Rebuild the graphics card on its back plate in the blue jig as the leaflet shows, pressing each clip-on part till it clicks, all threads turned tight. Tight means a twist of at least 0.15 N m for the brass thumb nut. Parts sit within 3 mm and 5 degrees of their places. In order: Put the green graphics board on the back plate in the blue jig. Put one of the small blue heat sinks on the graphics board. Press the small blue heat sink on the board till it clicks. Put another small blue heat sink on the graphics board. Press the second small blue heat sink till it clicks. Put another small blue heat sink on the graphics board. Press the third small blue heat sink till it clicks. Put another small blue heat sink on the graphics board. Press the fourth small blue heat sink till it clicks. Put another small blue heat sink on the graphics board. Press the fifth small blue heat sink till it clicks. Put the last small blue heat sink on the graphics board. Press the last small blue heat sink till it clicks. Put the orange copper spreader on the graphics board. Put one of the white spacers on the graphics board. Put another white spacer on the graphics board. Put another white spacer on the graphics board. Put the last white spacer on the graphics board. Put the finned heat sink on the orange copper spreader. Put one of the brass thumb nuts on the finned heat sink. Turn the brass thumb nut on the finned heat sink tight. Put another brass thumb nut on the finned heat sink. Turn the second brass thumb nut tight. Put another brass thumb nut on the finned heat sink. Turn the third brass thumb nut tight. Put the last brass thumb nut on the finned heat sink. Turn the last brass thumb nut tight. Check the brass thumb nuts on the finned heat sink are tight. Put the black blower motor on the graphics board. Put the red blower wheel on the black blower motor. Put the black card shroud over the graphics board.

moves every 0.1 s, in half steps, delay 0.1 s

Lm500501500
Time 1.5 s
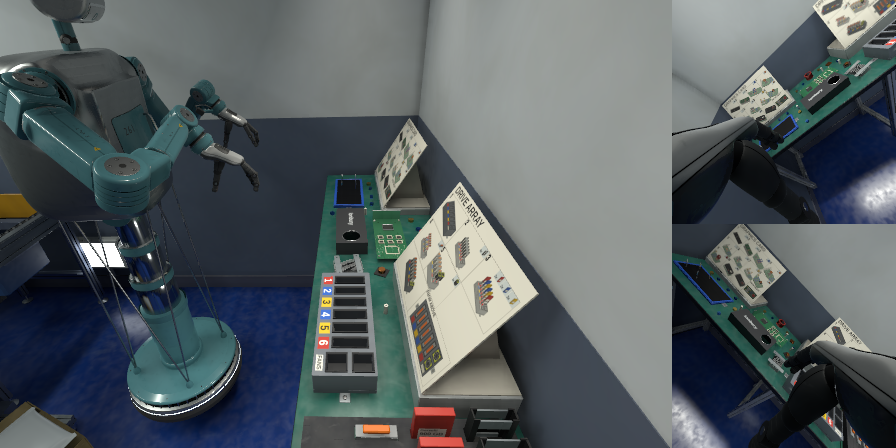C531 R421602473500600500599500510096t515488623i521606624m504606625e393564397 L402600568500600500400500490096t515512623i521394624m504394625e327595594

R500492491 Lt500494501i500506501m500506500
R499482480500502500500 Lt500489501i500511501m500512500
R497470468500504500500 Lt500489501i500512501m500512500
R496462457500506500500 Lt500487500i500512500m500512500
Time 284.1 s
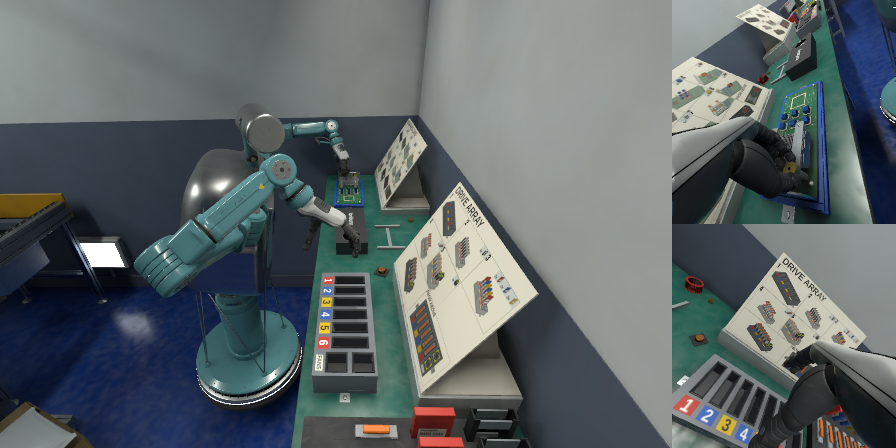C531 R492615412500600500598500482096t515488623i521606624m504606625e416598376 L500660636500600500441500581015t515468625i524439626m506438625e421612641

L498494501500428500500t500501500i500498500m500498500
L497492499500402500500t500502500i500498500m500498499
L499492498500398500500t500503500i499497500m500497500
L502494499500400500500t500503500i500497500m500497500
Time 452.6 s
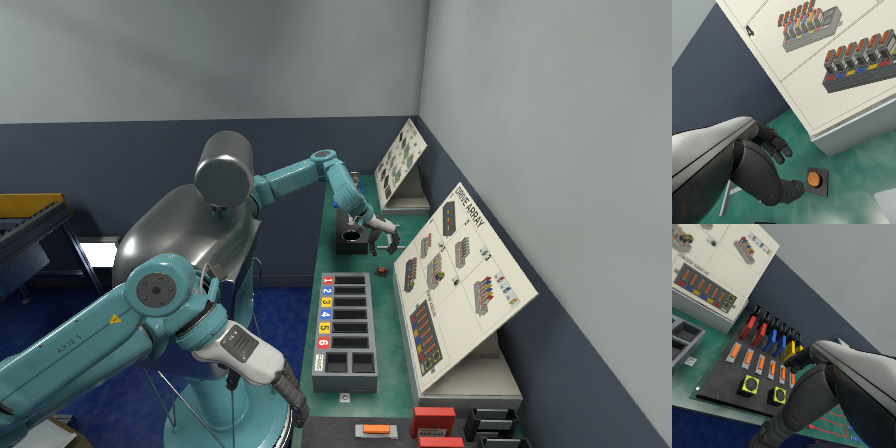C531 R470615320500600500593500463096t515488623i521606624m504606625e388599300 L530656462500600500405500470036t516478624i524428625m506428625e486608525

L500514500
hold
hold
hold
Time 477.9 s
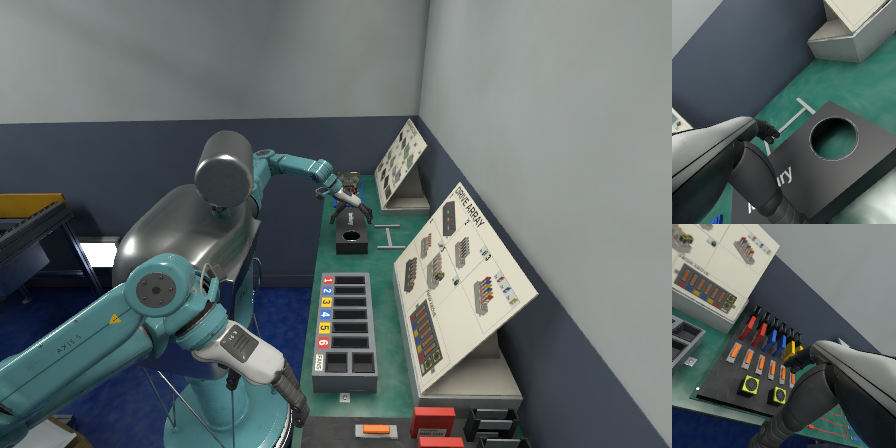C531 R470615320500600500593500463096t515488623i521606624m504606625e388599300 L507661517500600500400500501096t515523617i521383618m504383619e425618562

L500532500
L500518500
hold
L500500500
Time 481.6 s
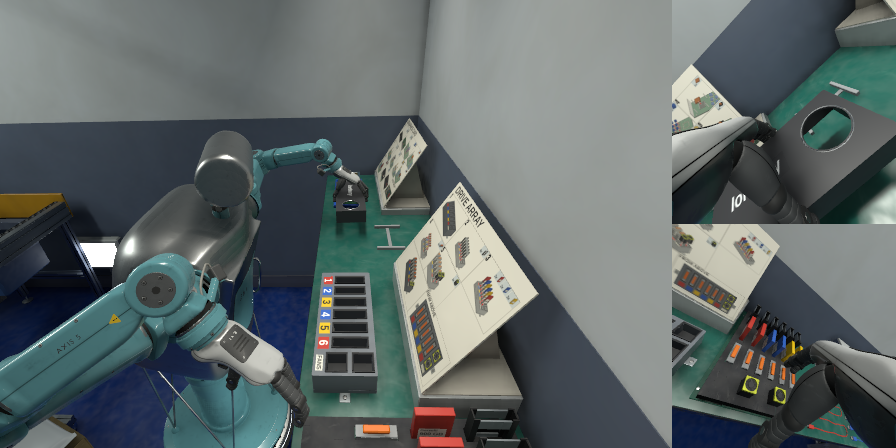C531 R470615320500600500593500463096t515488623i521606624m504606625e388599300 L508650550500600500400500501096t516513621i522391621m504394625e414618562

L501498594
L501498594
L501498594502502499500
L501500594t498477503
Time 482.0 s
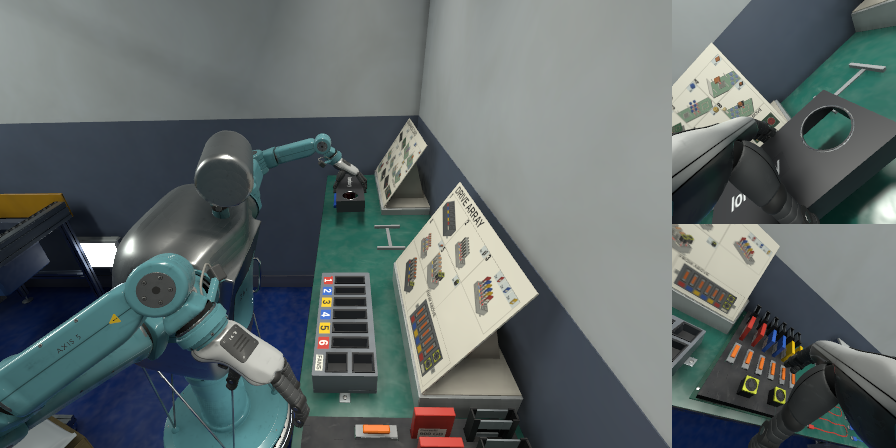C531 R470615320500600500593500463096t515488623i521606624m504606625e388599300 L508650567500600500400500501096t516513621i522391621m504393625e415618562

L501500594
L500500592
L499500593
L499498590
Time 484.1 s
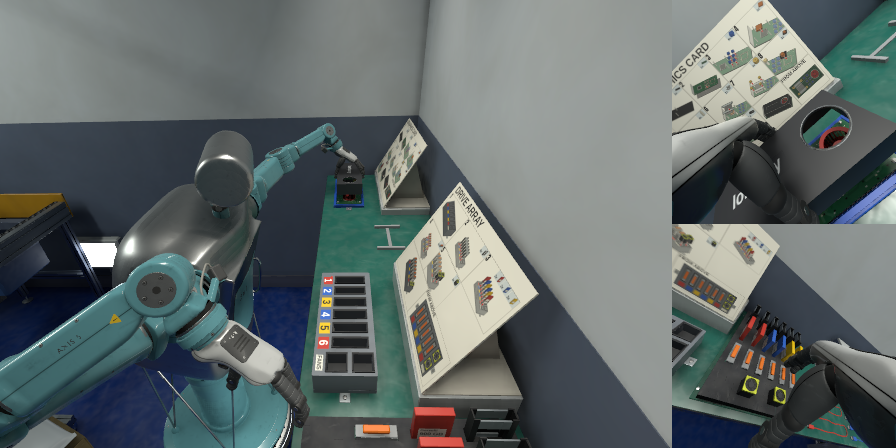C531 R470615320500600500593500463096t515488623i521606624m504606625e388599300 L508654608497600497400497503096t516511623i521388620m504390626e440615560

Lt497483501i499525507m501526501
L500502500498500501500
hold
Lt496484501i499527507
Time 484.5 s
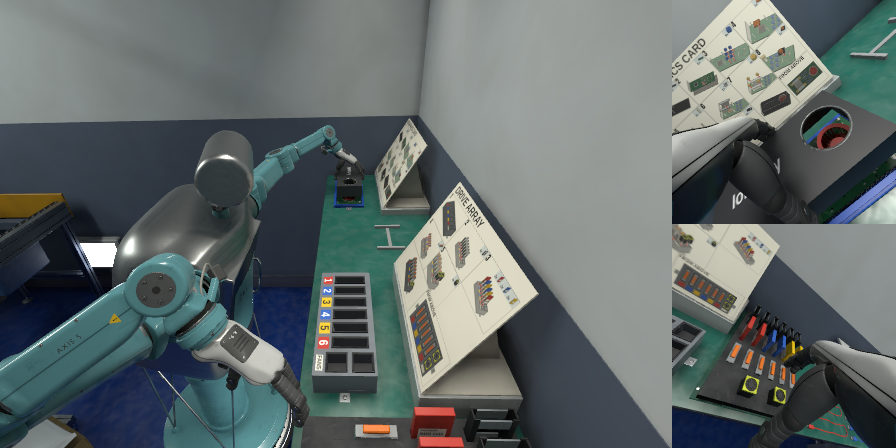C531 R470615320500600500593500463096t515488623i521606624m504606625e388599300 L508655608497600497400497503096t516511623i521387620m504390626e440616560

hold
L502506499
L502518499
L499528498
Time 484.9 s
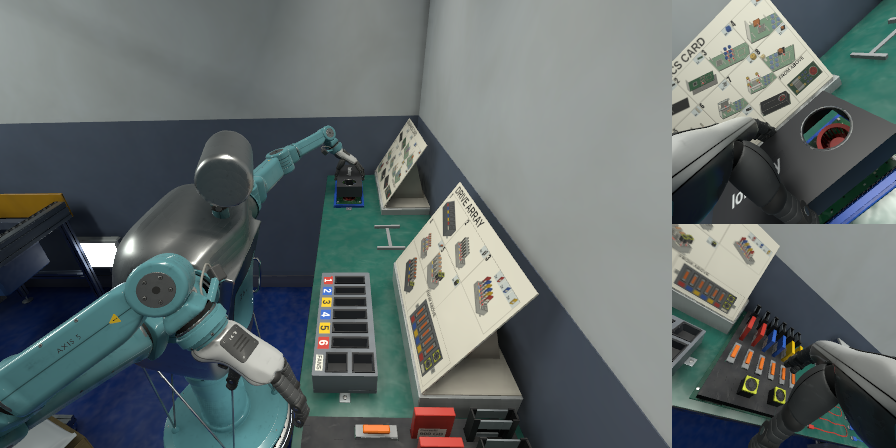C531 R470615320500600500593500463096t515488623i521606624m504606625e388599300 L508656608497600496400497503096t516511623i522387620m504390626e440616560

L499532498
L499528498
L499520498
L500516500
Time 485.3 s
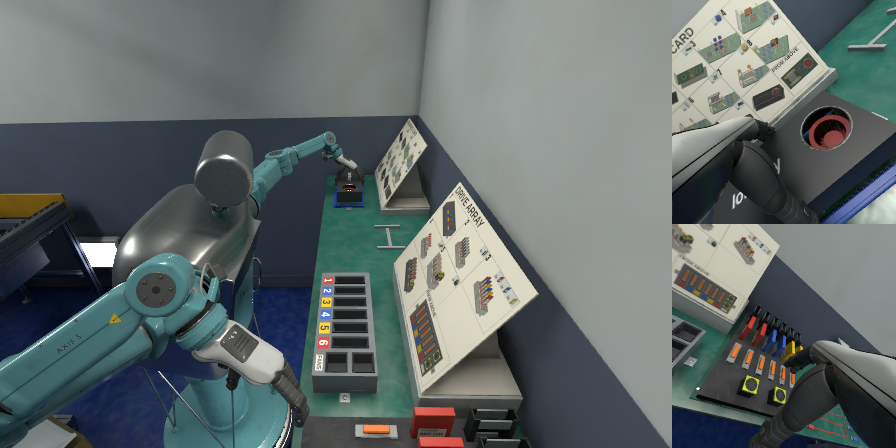C531 R470615320500600500593500463096t515488623i521606624m504606625e388599300 L508662607497600496400497503096t515511623i522387620m505390626e439617560

L502518499
L500520500
L501528502
L503530501t501474502i499524507m500517501
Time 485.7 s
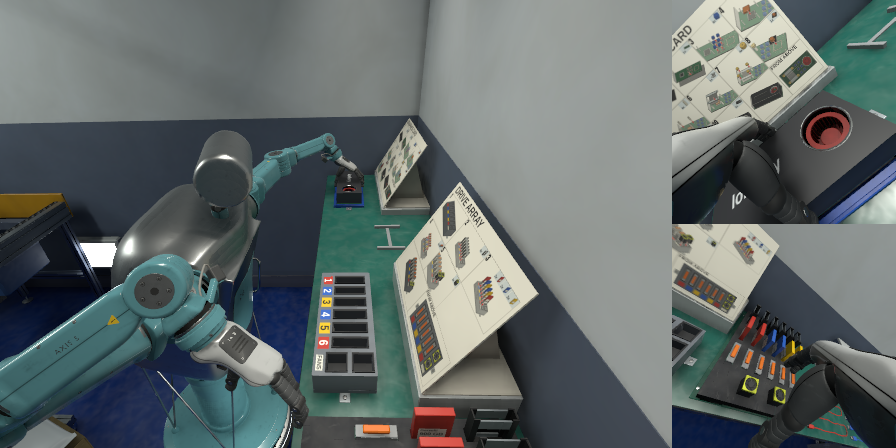C531 R470615320500600500593500463096t515488623i521606624m504606625e388599300 L507663607497600496400497503096t515511623i522387620m504390626e438618560

hold
hold
hold
L504520503
L504510503
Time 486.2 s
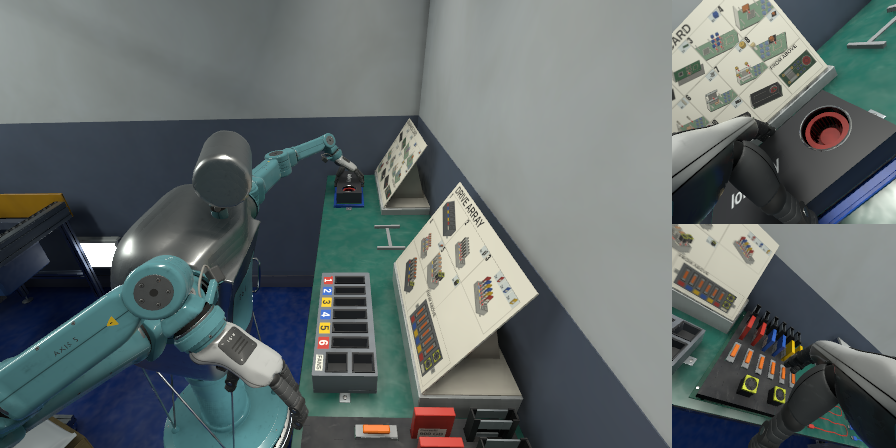C531 R470616320500600500593500463096t515488623i521606624m504606625e388599300 L507663607497600496400497502096t514510623i521386619m504389625e439618560

L503502501
L503498501
L503494501
hold
L504492500
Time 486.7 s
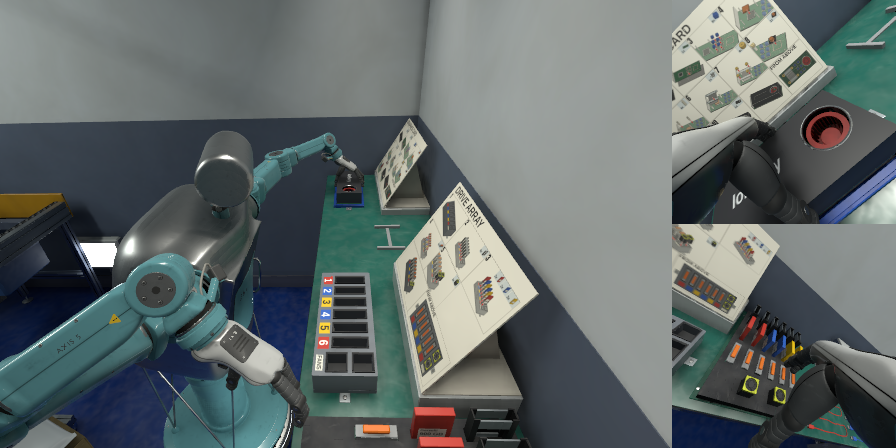C531 R470615320500600500593500463096t515488623i521606624m504606625e388599300 L507663608496600496400497503096t516510623i522386620m504390625e438618560

hold
hold
L504496498t498482502i499519506m500513501
L504498498t499494502i500506503m500504501
Lt500501500i500499500m500499500
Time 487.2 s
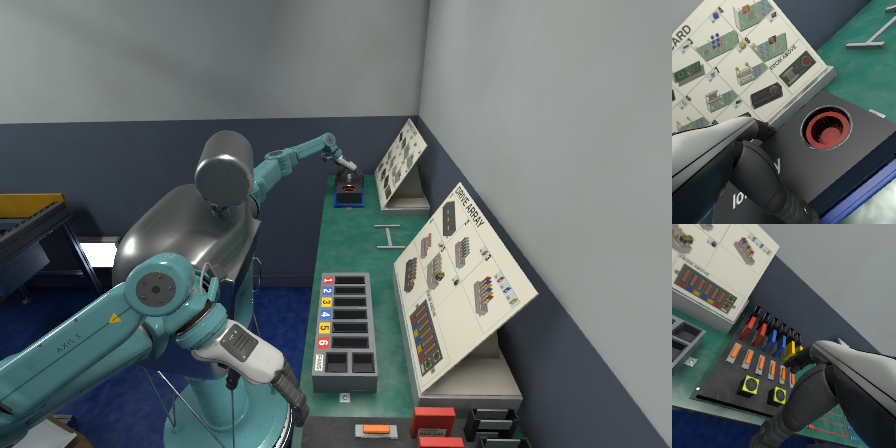C531 R470615320500600500593500463096t515488623i521606624m504606625e388599300 L507663608497600496400497503096t516510623i522386619m504389625e438618560

L504494500i500499499m500499499
L502480499t501499501i500499499m500498499
L500458500t501499501i500498498m500497498
L500432500t500503499i500495496m500495496
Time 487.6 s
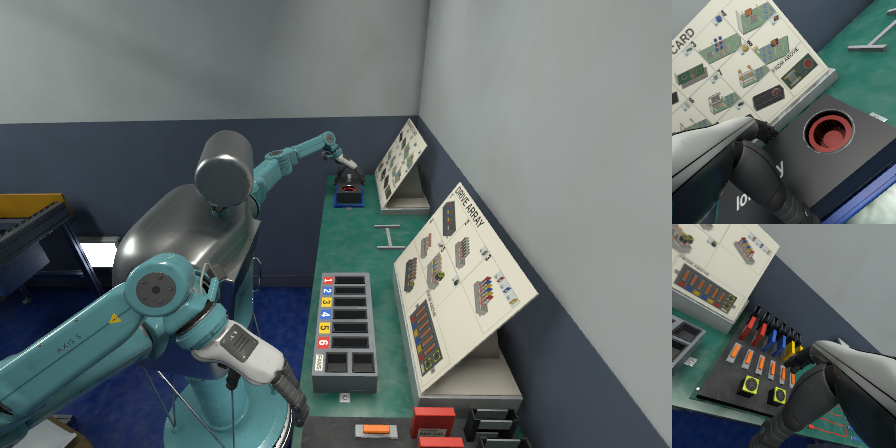C531 R470615320500600500593500463096t515488623i521606624m504606625e388599300 L508660607497600496400497503096t516514622i522384619m504388624e438617560

L500414500t500511494i499490492m500492493
L500404500t498512493m500493494
L500404500t497508495i499495496m500497497
L500422500t499502498i500501501
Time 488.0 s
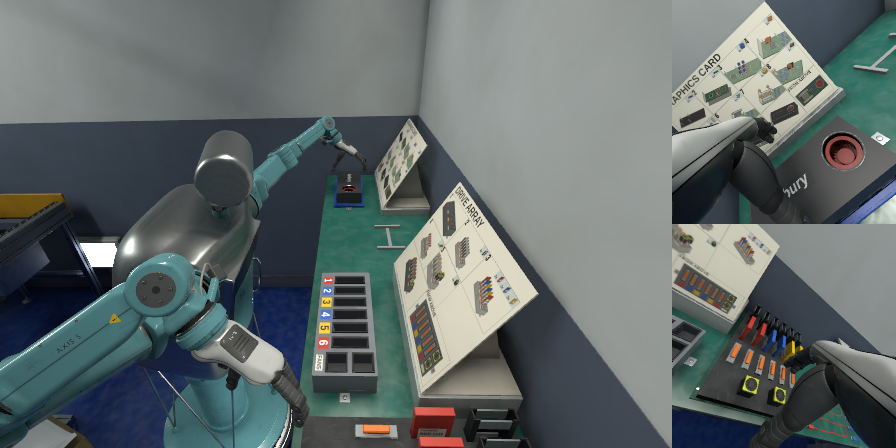C531 R470615320500600500593500463096t515488623i521606624m504606625e388599300 L508639608498600496400498503096t515525616i521374611m504380617e446610558

L500446500i500504503
L500472500i500505504m500501501
Li500505504
Li500504503
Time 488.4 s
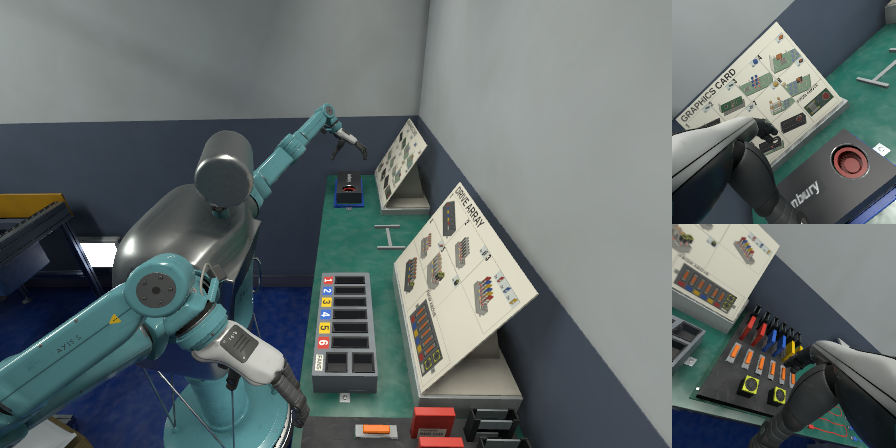C531 R470615320500600500593500463096t515488623i521606624m504606625e388599300 L508632607497600496400497503096t515525616i521379614m504381618e452602554

Li500503502
hold
hold
hold
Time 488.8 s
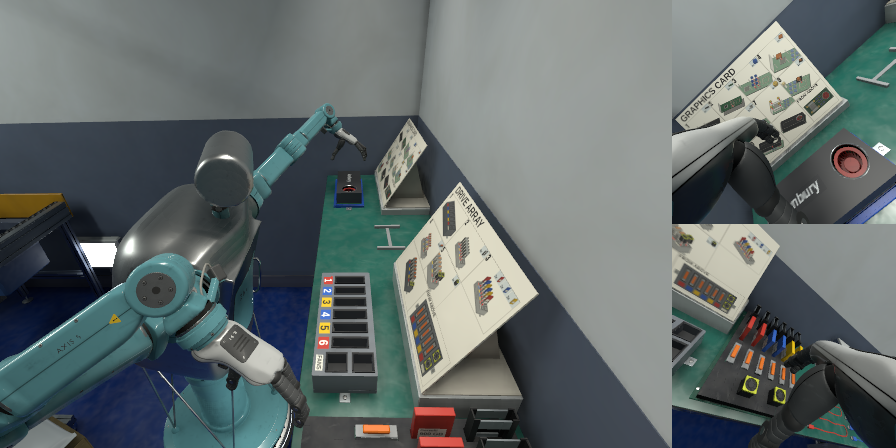C531 R470615320500600500593500463096t515488623i521606624m504606625e388599300 L508632607497600497400497503096t515524616i521382617m504381618e452602554

hold
hold
hold
hold
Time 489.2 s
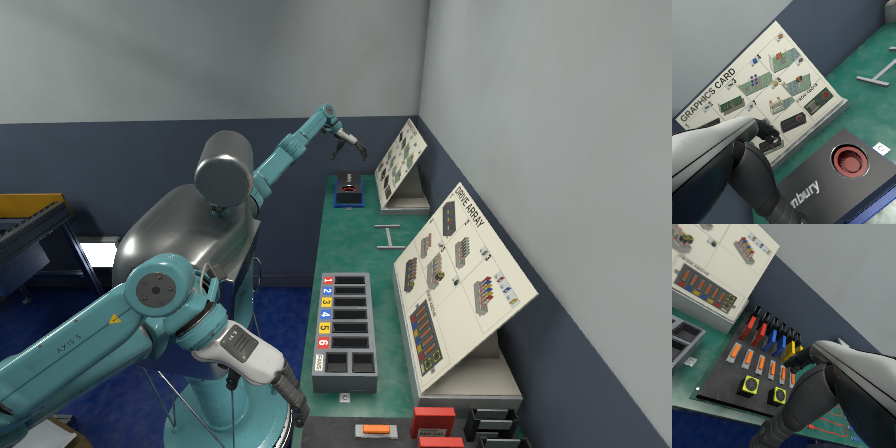C531 R470615320500600500593500463096t515488623i521606624m504606625e388599300 L508632607497600497400497503096t515524616i521382617m504381618e452602554

done
